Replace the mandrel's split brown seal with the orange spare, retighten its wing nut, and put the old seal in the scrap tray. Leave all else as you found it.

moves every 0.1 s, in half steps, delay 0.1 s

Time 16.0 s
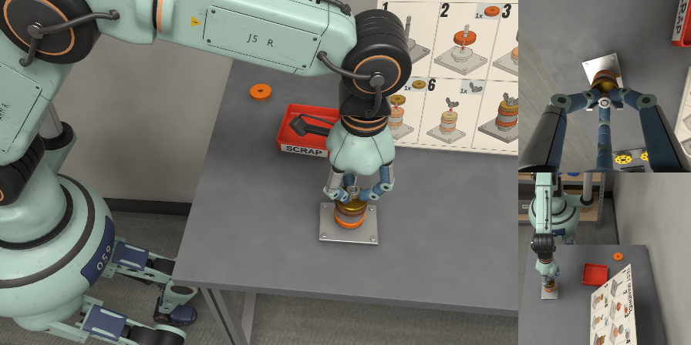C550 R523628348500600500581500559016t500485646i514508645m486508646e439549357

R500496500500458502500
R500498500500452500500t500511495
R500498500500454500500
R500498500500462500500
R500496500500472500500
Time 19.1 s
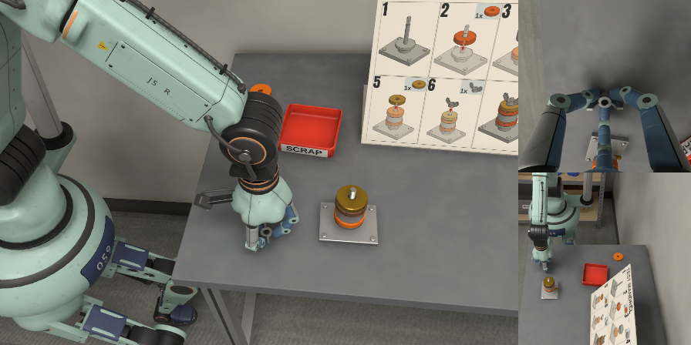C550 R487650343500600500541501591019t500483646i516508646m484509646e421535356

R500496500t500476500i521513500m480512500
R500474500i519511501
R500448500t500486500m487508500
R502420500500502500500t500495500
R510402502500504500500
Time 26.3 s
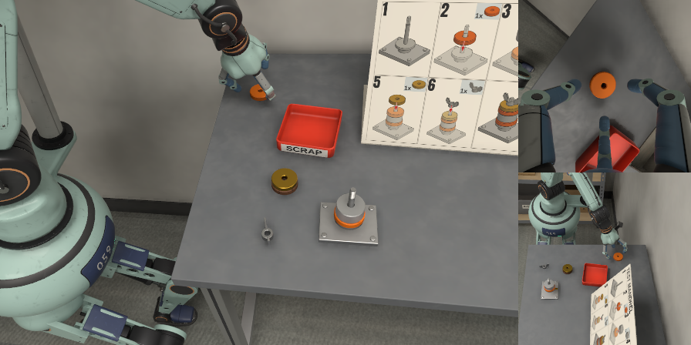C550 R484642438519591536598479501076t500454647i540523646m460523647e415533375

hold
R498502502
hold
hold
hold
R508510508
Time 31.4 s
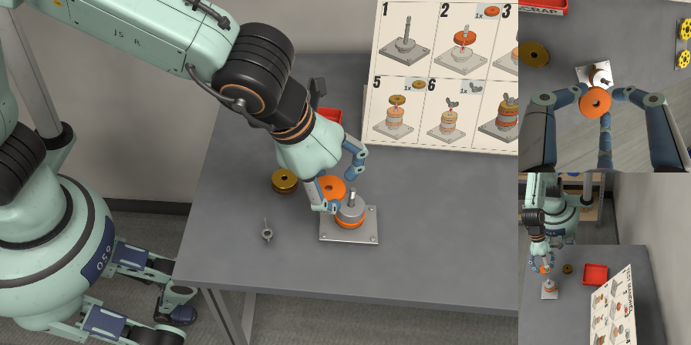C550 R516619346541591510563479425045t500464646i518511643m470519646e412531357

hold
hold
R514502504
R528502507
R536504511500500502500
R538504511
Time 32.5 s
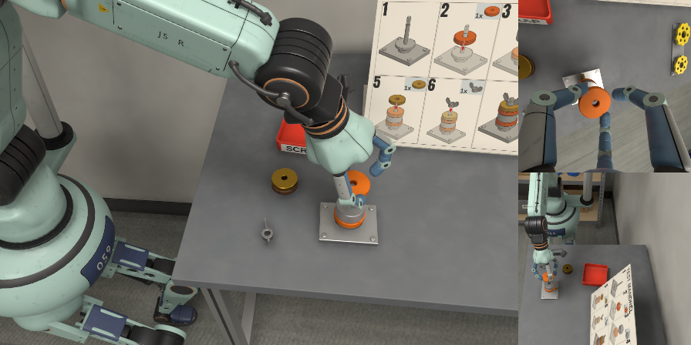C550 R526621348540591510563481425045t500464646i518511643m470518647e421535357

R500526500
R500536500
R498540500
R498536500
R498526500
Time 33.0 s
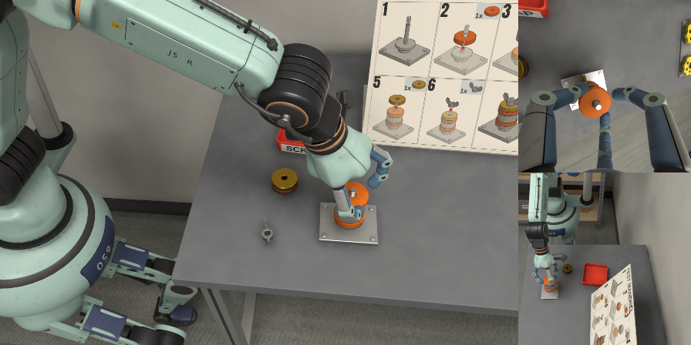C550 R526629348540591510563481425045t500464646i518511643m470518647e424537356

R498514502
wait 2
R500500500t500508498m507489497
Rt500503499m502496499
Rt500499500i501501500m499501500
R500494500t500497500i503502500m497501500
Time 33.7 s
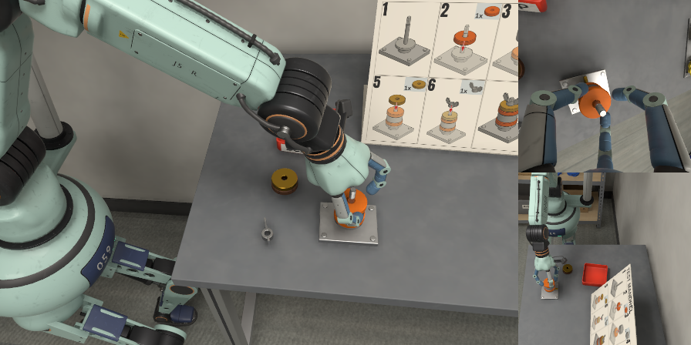C550 R526632348540591510563480425045t500464646i518511643m470519647e425538356

R500474500t500495500i505503500m496502500
R496456502498496500500t500488500i517510503m489504500
R474460507488478504500t500492500i518510503m492503500
R454470512478460507500i515508503m495502500
R446486516474450509500i509504501m499500500
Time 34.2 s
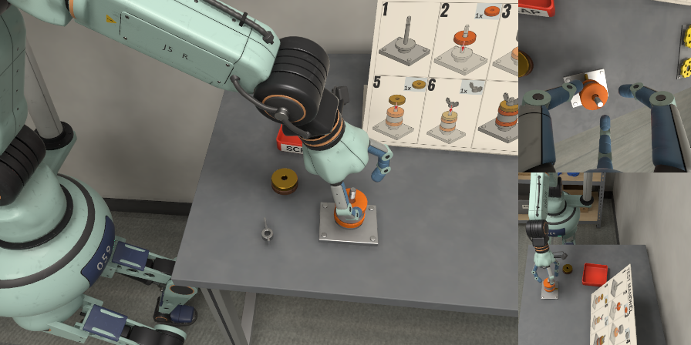C550 R524625349538592510569479431069t500454646i531518645m461523647e421535357

R445496522472444511500i504502501
R451504526474442511500
R455506528476442513500i501501500
R459512529480442515500
R465516529482442515500
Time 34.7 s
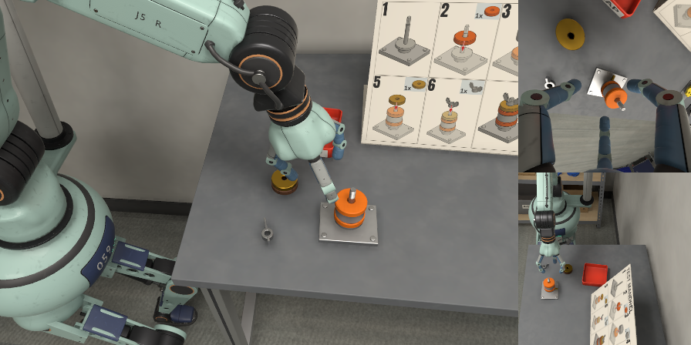C550 R510624354528596504593474474076t500453646i539523647m460523647e414531360

R469522531484440515500
R471526533486438514500
R477528533490440514500
R479532533491440516500
R483536533493440516500
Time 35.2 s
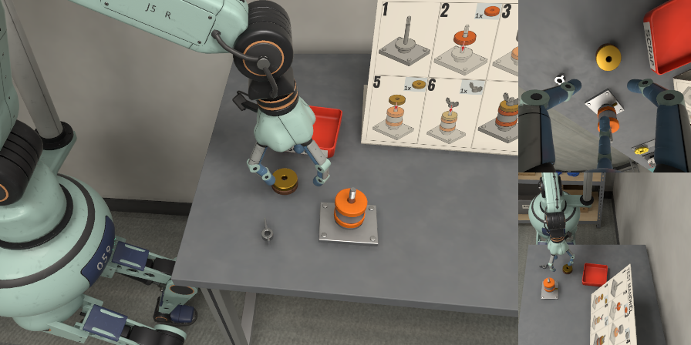C550 R500631363513599501592488538076t500454646i539523646m460523647e415532362

R485538533497444516500
R487538528498456512500
R491532524500472508500
R494520514500486504500
R498508506500494502500
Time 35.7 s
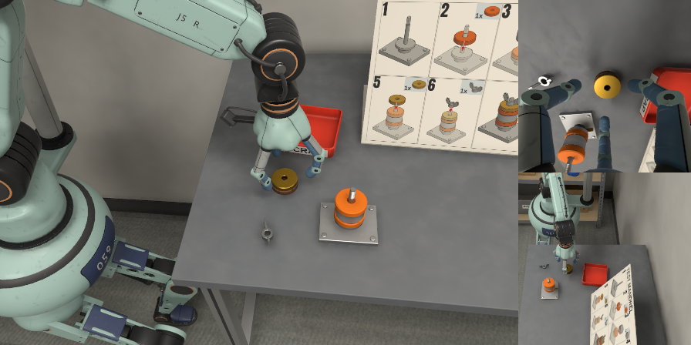C550 R497639370501600500569499573076t500454646i540523646m460523647e422535364

hold
hold
hold
R500520500t500505500i496498500m504497500
R500538500
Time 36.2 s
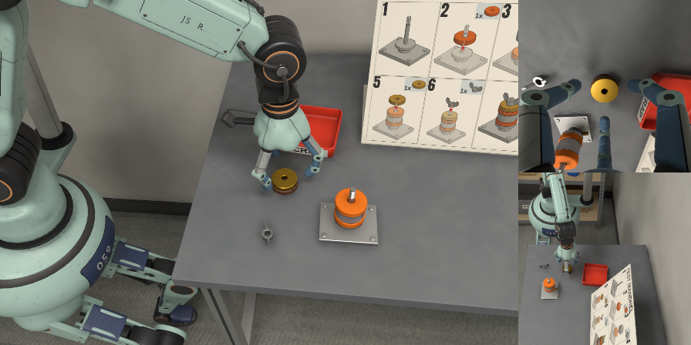C550 R496641372500600500565500576076t500454646i540523646m460523647e423536364

R502536500t500505500
R500526500t500503500i495497499m505497499
R500514500t500500501i500499500m501500500
Rt500501500i500499500
hold
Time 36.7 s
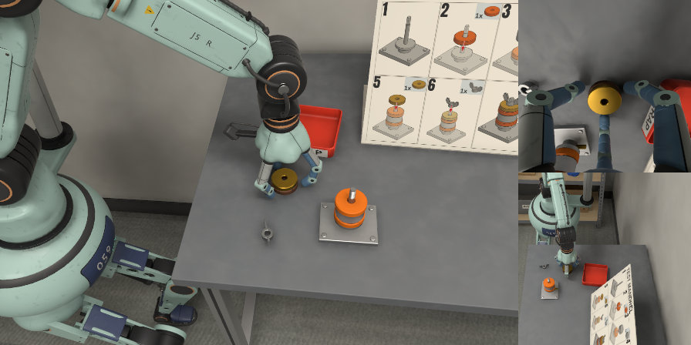C550 R496649372500600500565500576065t500459647i535520646m465520647e426538365

Ri500501500
Rt500506500i495498500m505497500
Rt500512500i490495500m511494500
Rt500512500i490494500
Rt500507500m507496500
Rt500502499i497498499m503498498
Rt500505497i493496497m507495496
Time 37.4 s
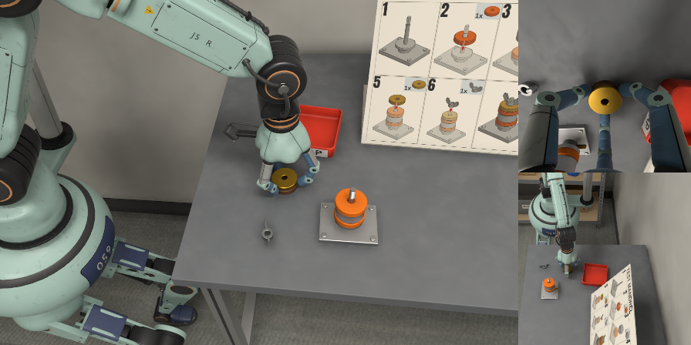C550 R496649372500600500565500576047t500469647i528516647m473516647e426538365

R500498500t500509496i489494495m511493495
R500482500i490494496
R500462500t500508498
R500436500
R502416498
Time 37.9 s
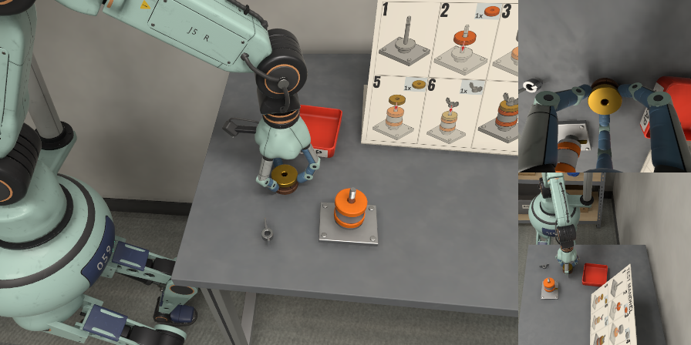C550 R496645372500600500565500576045t500470646i526516646m474515646e424537364

R510408492m510495497
R521412481
R539430465
R554450452
R566470442500502500500
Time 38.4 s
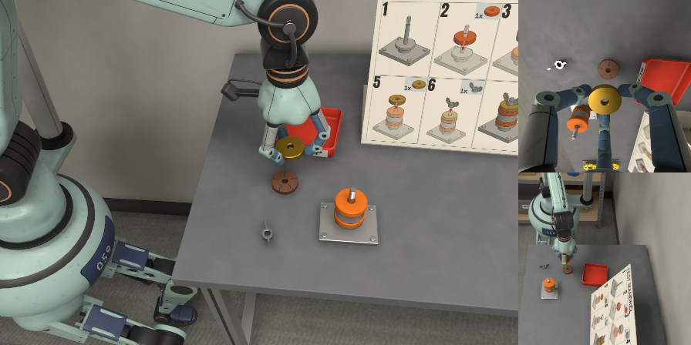C550 R501623368500600500565500576045t500470646i527515646m474515646e420534363

R568488438
R568498436
R566504438
R550514452
R529520473
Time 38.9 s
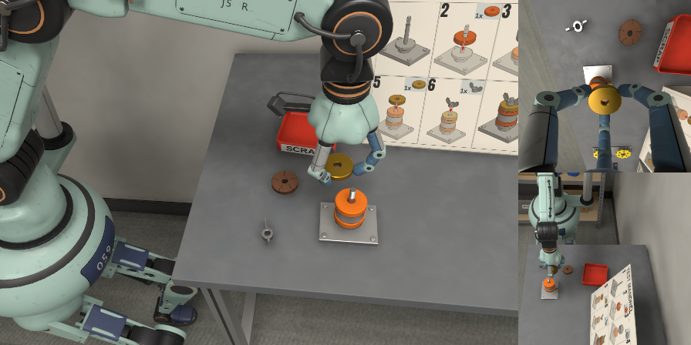C550 R519619351499600500566500575045t500470646i527515646m474515646e435544358

R516514487
R506504496
hold
R500500500
hold
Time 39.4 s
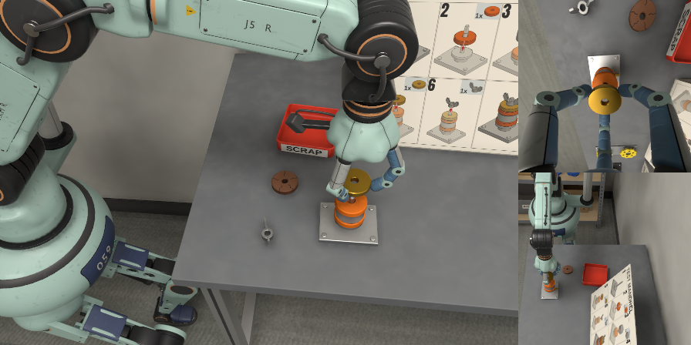C550 R523622347500600500566500575045t500470646i527515646m474515646e439548357

hold
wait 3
R498508500
R498516500
R498518500
R500520500
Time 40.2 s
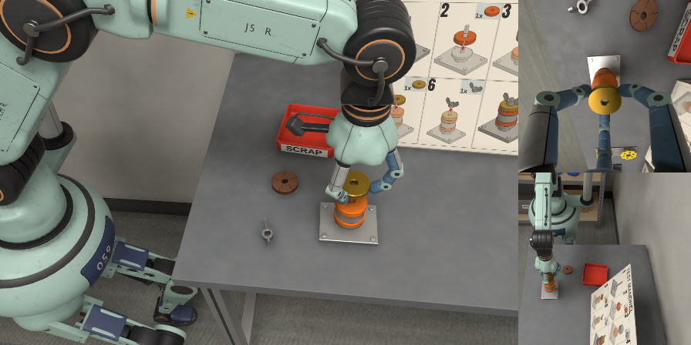C550 R523624347500600500566500575045t500470646i527515646m474515646e439548357

R500526500
R500532500
R500530500
R498524500
R498512500
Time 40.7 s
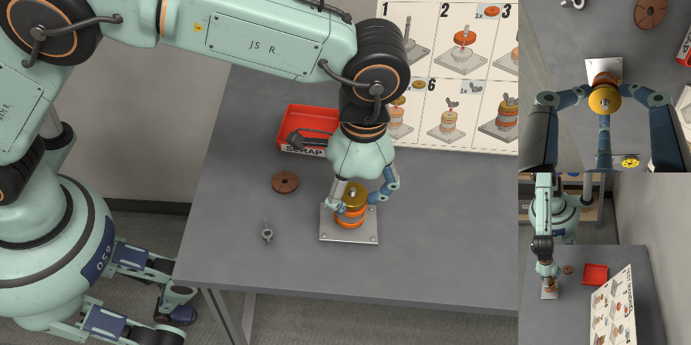C550 R523631347500600500566500575045t500470646i527515646m474515646e440549357

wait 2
Rt500504499i495497499m505497499
Rt500501500i499500500m501500500
R500500500t500498500i502501500m498501500
R500496500t500496500i504502500m497502500
R500474500t500492500i506503500m494503500
R496450500500498500500t500493500i506503500m494503500
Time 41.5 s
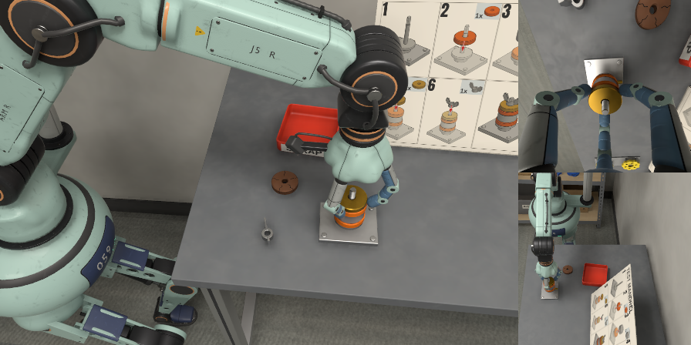C550 R523632347500600500566500575048t500469646i528517646m472516646e440549357

R470442497500494500500i504502500m496502500
R440448494500488500500
R414468489500484500500
R400490487500484500500
R398510487500486502500
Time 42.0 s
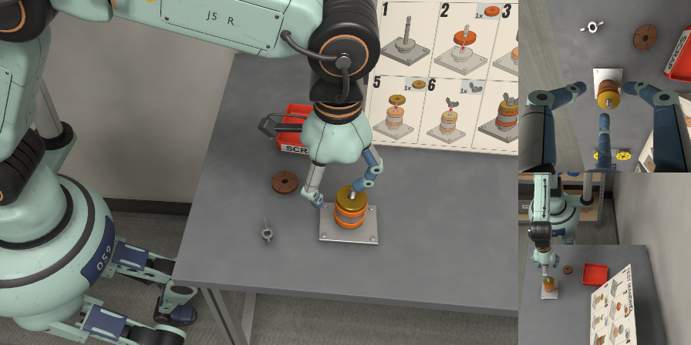C550 R514621347501600500561500579062t500461646i534520646m466519647e428540357

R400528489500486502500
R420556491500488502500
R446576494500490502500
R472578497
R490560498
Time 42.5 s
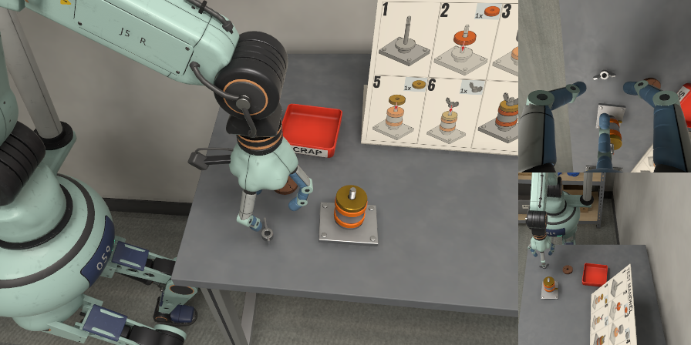C550 R488632344500600500550500587062t500461646i534520646m466519647e413531358

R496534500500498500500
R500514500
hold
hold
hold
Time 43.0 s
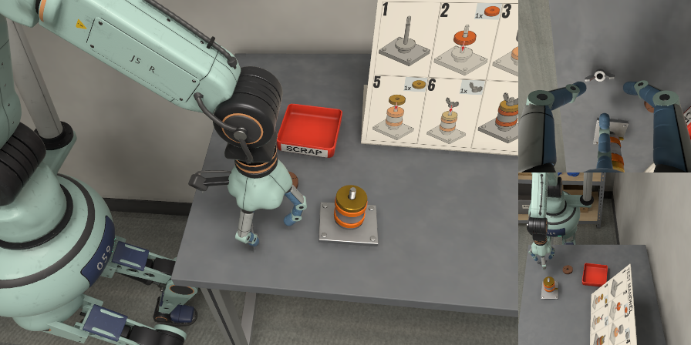C550 R487641343500600500548500588062t500461646i534520646m466519647e416533357

hold
R476506491500490500500t500505500i496497500m505497500
R455516483498480500500t500511500i490494500m510494500
R464532487498484500500t500511500
R486546496t500502499i497498499m504498499
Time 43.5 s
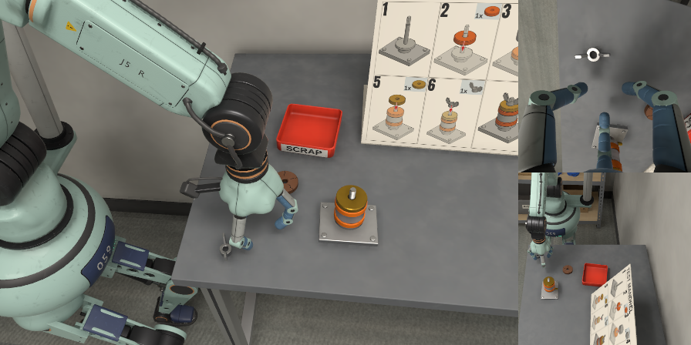C550 R482642342500600500542500591054t500466646i531518646m470517647e413531357

R498544500500498500500t500506499i493496498m508496498
R500530500t500501500i499499500m502499500
R498512500t500506499i494497499m506497498
Rt500500501i500500501m499501501
Rt500502500i498499500m503498500
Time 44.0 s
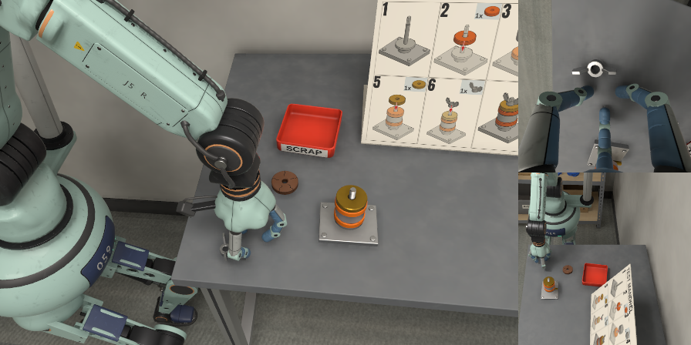C550 R481651341500600500539500592036t500473646i523513645m478513646e416533356

Rt500505499i494496498m507496498
R500500500t500506498i492495497m508495497
R500480500t500504499i495497498m505497498
R500458500500504500500t500495502i506503503m493504503
R498502500500500500500
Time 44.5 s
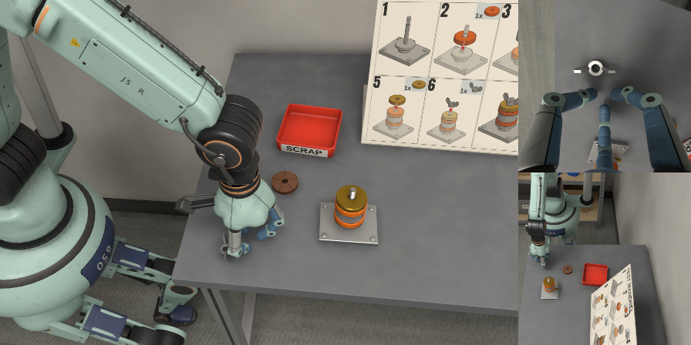C550 R481649341500600500539500592021t500479644i516509643m485509643e415532357

hold
hold
hold
hold
R502484500
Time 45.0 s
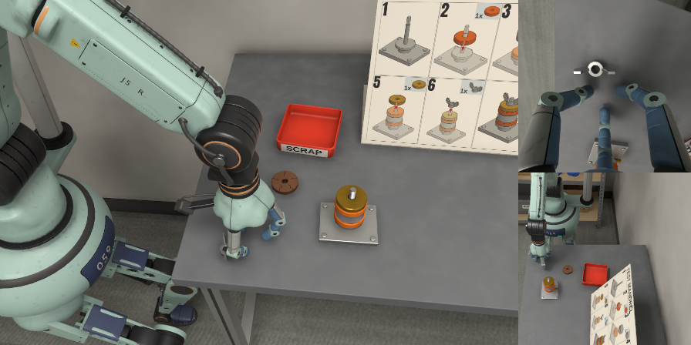C550 R480649341500600500539500592037t500473647i523513647m477513647e416533357

R502466500502504500500
R494458498502520500500
R488462494500538500500
R482476491500554500500
R476492491500564502500
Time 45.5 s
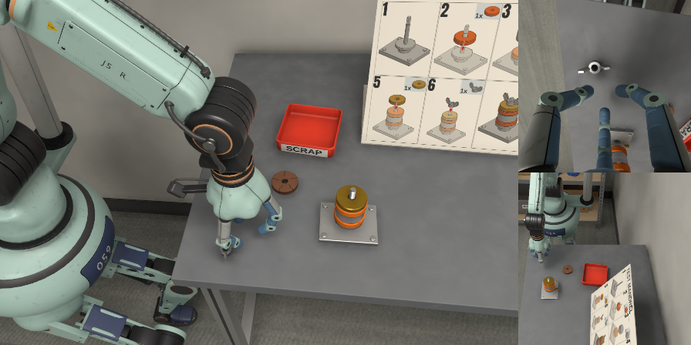C550 R479641340501600500556500583037t500473647i523513647m477513647e411530358

R474500491500566502500
R474500491500568500500
R476498491500566500500
R476500491500562500500
R482500493500550500500
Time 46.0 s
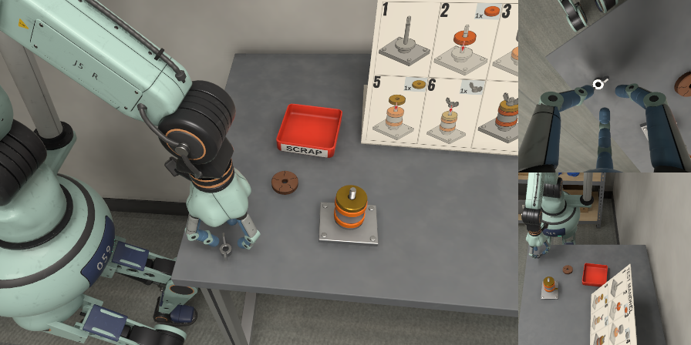C550 R472640338500600500592500540038t500473647i523513647m477513647e405528358

R486500494500536500500
R494500496500520502500
R498500498
hold
R498500500500500500500
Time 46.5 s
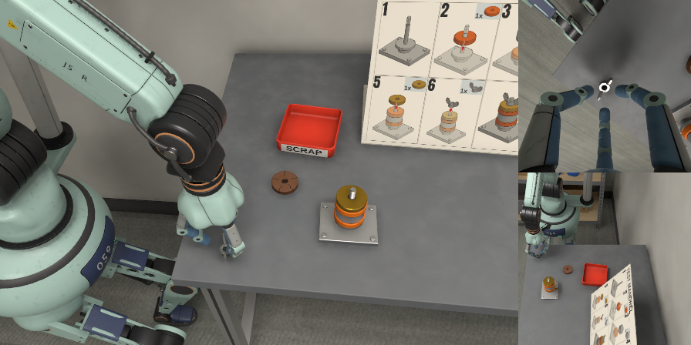C550 R469640337500600500599500512038t500473647i523513647m477513647e403528359

hold
hold
hold
R500520502
R500538502
R500542500
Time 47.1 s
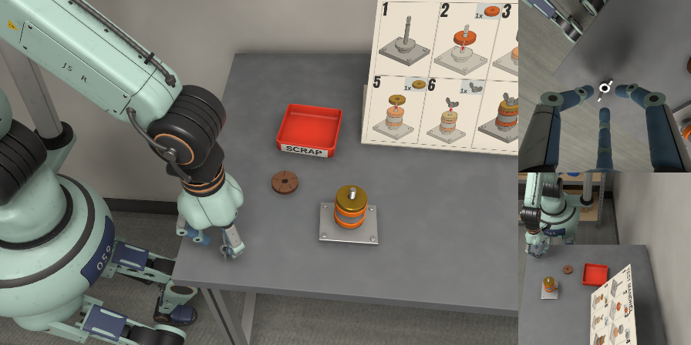C550 R469642337500600500599500512038t500473647i523513647m477513647e404528358

R500534500
R498528500
R498518500
R500510500
hold
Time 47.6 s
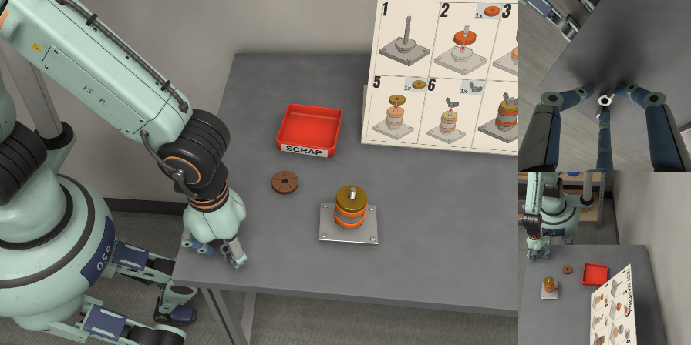C550 R469650337500600500599500512037t500473647i523513647m477513647e409530357

Ri500501500
Rm499501500
Rt500506500i494498500m505497500
R498502500t500512500i490495500m510494500
R500500500t500512500i490495500
Rt500502499i497498499m503499499
Rt500506497i492495496m508496496
